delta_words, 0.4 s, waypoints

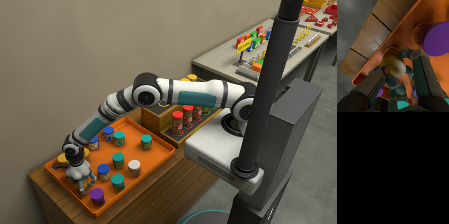R -357 1076 841, 0 100 0, 80 0 60, 49, tips 0 28 100, 34 -12 148, 21 28 147, -20 28 147, -33 -11 149. Base. Camera 1141, 2 61 79, 100 -4 0

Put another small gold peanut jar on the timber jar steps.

R right 3 up 38 away 5 ccw 5 close 16t500500501i482505493m495493497r504493497l517505494 B500500500
